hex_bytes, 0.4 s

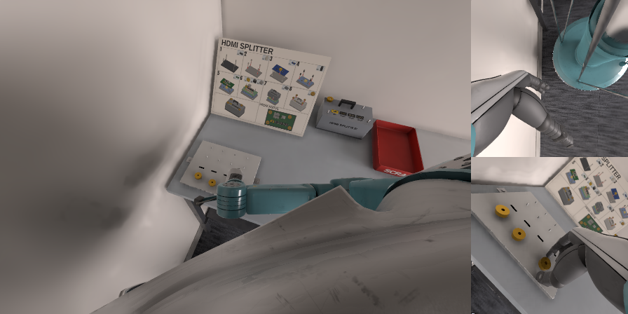R -6 606 256, 0 100 0, 17 0 99, 21, tips 15 22 124, 16 72 125, 7 43 74. L -208 837 -228, 31 70 -64, 28 -71 -65, 96, tips 15 12 123, 21 -106 124, 4 -106 125. Base. Head -26 57. Camera 1481, 0 84 54, 100 0 0

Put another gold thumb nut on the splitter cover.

7F67FE806800800800D457FF8368007F37D8800800800800800800800800800800000800800800800800800800800800800800800800800
